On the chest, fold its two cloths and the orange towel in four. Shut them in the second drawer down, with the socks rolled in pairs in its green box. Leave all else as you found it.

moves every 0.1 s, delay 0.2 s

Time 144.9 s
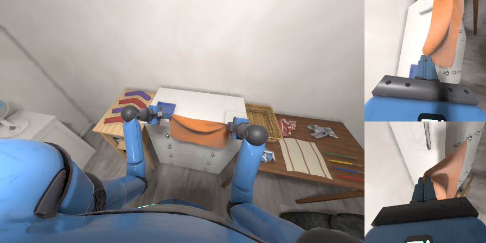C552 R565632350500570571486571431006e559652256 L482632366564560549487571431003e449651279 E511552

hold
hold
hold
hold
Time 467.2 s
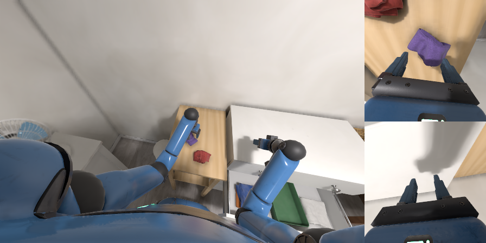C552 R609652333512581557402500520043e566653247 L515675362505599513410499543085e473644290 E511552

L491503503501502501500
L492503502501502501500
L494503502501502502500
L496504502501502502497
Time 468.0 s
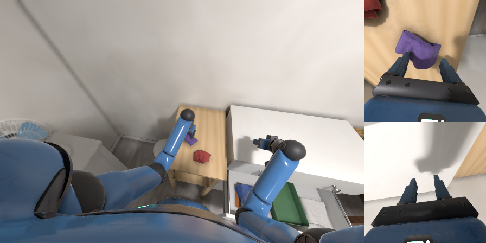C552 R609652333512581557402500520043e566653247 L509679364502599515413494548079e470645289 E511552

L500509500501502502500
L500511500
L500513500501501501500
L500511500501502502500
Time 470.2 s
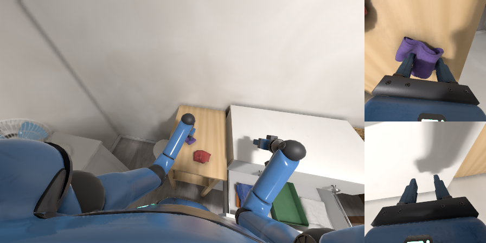C552 R609652333512581557402500520043e566653248 L508686364499599517415490552051e470646287 E511552

L498502501501500501490
L498501501501500501490
L497501501500500501490
L497501501500500500490
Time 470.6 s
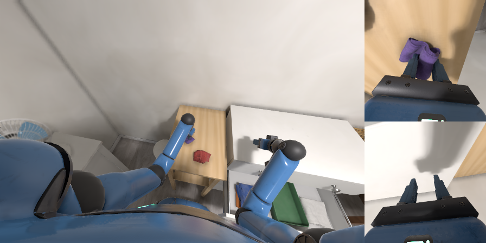C552 R609652333512581557402500520043e566653247 L508686365499598517415490552031e470647287 E511552

L498501501500500500490
L498501501500500500490
L498501501500499500490
L499501500500499501493
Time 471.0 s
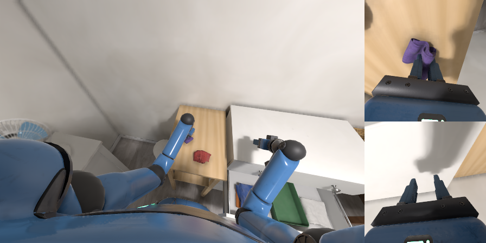C552 R609652333512581557402500520043e566653247 L507686365499598517415490552015e469647287 E511552

L500501500500500501493
L499501500500500500494
L499501500500500500494
hold
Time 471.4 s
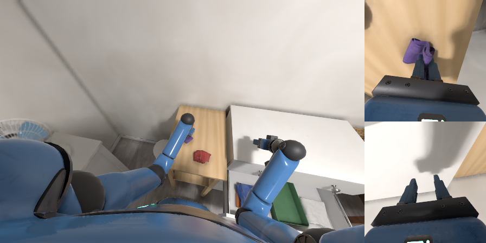C552 R609652333512581557402500520043e566653247 L507686365498598517415489552013e469647287 E511552

hold
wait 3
R492500500499500500500 L499497500500499499500
R483500501499500500504 L499492501501499498500
R473500501498500501500 L499487500501498497500
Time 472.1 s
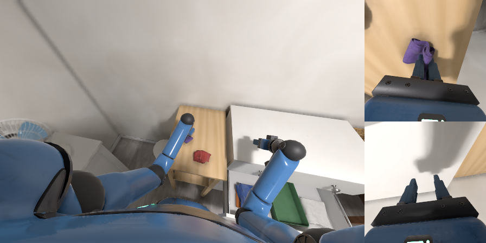C552 R608652333512581557402500520043e566653247 L507686365498598517415490552012e469647287 E511552

R466500500497500501506 L498482500501497497500
R463500499497500501500 L497479500501497497500
R463500499497500501506 L496479499502497496500
R463500499497499501500 L494479499503497496500
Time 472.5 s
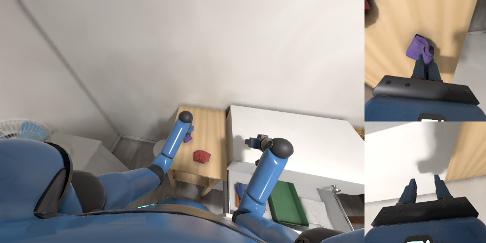C552 R595652333511583554402500520049e563654246 L506680365502598519413492549012e469647287 E511552

R463501498497499501503 L492478498504496496500
R463501497496500501500 L487476497505495495500
R463502497496500501503 L482475495505494495500
R463503497497500501500 L478476494505494495500
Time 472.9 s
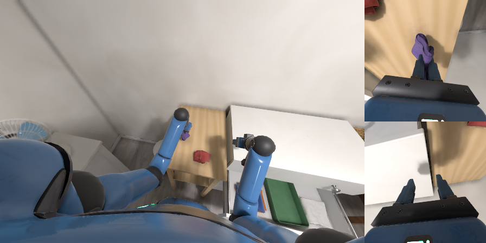C552 R579652332510586550402500520055e559654244 L503670364507597525410496544012e467647286 E511552

R463504496497499501503 L477479493505494496500
R464504496496499501500 L477482492506494496500
R465505496496500501500 L477485491506494497500
R464508495496500502500 L476487490507493498500
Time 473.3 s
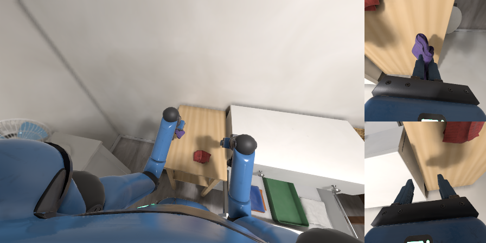C552 R563654331510589545402500520061e557654244 L494659362512593534406499535012e462650282 E511552

R464511495495500502504 L476488489507493498500
R465514495495500501500 L476490487507493498500
R467516495495499501503 L475492486507494498500
R469518495495499502500 L477494485507495498500
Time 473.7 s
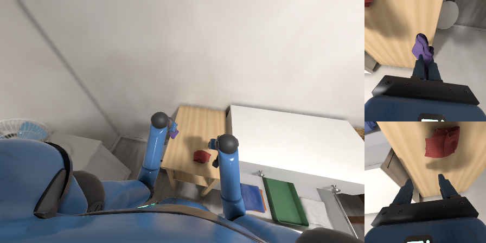C552 R547658329508592539402500520065e554654245 L483654357512589545403500526012e457652274 E511552

R472520497494500502500 L480496485507497499500
R479519498495500502500 L485498487505498499500
R486515498496500501500 L490499491503499499500
R493508499 L495500496
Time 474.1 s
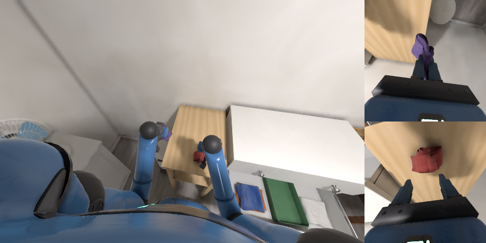C552 R533667327506595531402500520068e552654245 L473651350511583555402500520012e452655259 E511552

R498502500499500501503
hold
hold
L500499500501499500500
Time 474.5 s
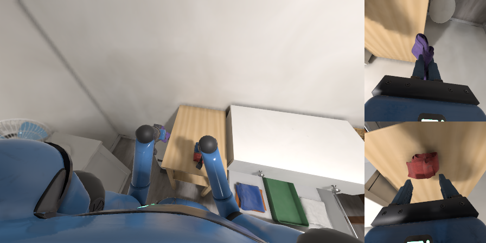C552 R531670326506596528402500520068e552654245 L471651348512582556402500520012e451655256 E511552

R500499500500500500503
hold
hold
hold
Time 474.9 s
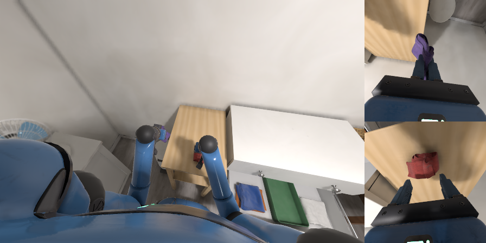C552 R531669327506596528402500520071e552654246 L471651349511582556402500520012e451655256 E511552

hold
hold
hold
R501500500
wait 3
R499501500500499499493
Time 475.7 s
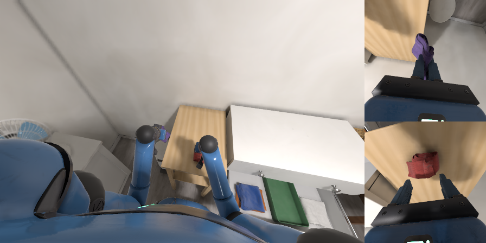C552 R531669327506596528402500520071e552654246 L471651349511582556402500520012e451655256 E511552

R497503500499499497482
R495504501499500496500
R494505501498500495471
R494507501498500495500
R494507501498500495477
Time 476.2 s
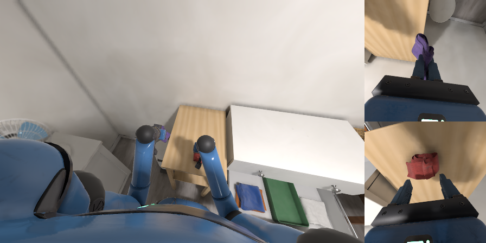C552 R530671327509596527402504520068e551654246 L471651349511582556402500520012e451655256 E511552

R494506501498500495500
R494506501498500495495
R495505501499499496500
R497503501499499497500
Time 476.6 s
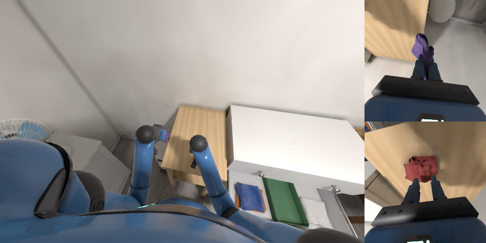C552 R527674327517596524403512519031e549653249 L471651349511582556402500520012e451655256 E511552

hold
hold
R500500500
hold
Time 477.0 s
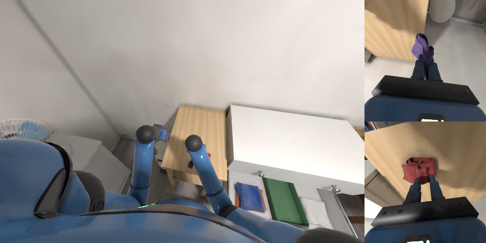C552 R526675328521595523403517518026e547653250 L471651349511582556402500520012e451655256 E511552

R500500500500501500510
R501502500501501499500
R502504500502501498524
R504506500502501497500
R505507499502501496530
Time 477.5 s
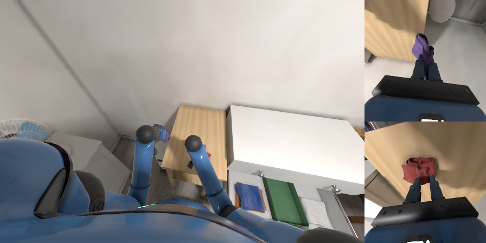C552 R526676328523594524404518520026e547653249 L471651349511582556402500520012e451655256 E511552

R506506499502501496500
R507504499502501497500
R508502498501501498500
R509499498500501499500
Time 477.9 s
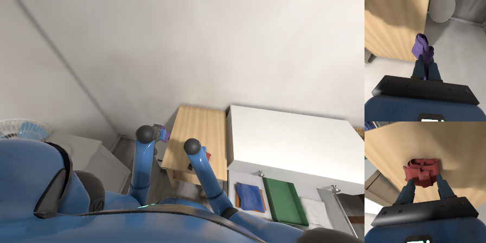C552 R528679328528592526405523522056e548653248 L471651349511582556402500520012e451655256 E511552

R509497498
R509496498
R509496498500501499500
R508495497
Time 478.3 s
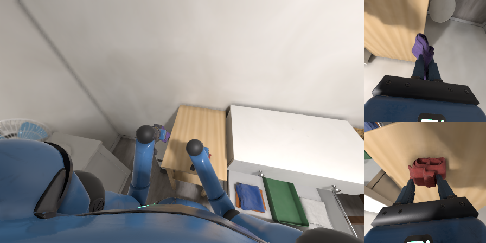C552 R533678327529592526406524523056e550654246 L471651349511582556402500520012e451655256 E511552

R508495497500501500500
R508496498500502501500
R508497498500502502500
R509498498500501502500
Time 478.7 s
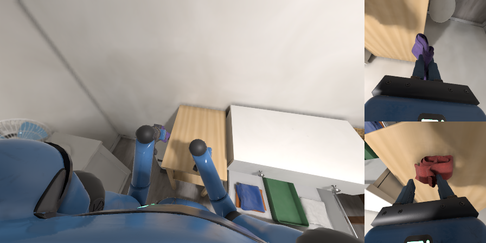C552 R536676326530592525406524525056e551654245 L471651349511582556402500520012e451655256 E511552

R509499498500501502500
R508500498500502503500
R508502498499502503500
R508503498499501503500
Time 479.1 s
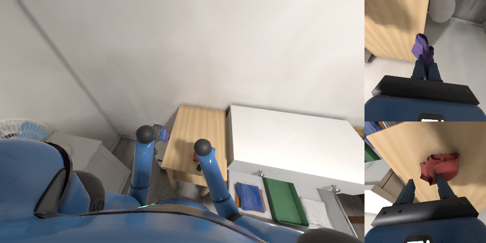C552 R540676325527593525406521527056e552654243 L471651349511582556402500520012e451655256 E511552

R508503498499501503500
R508503498499501503500
R508503498499500503500
R507504498499500503500
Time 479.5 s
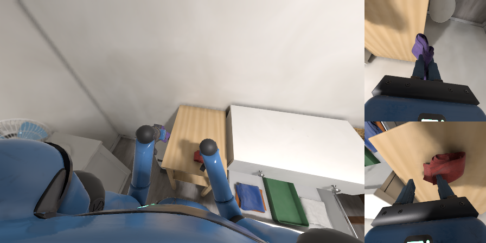C552 R543677324523595523405516528056e553654242 L471651349511582556402500520012e451655256 E511552

R506503499500500503500
R505502499500500502500
R502501499500500501500
hold
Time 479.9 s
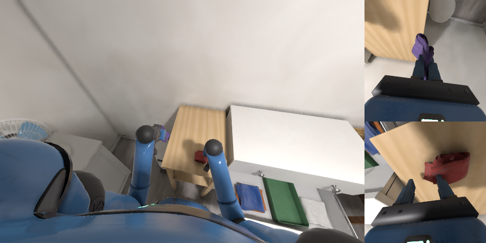C552 R547679323518596522405512528056e554655240 L471651349511582556402500520012e451655256 E511552

R500500500
hold
R500499500500500500503
R499494500501500501500
R497490501503500502508
R493488502504499502500
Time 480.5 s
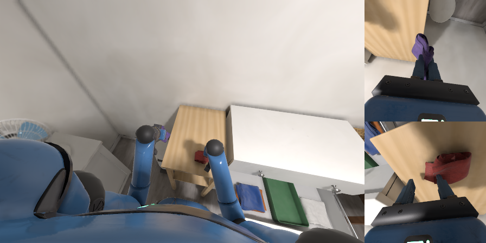C552 R547678323518596522405511528056e555655240 L471651349511582556402500520012e451655256 E511552

R489489502504499502509
R485493503503500502500
R482498504501500501507
R480500504
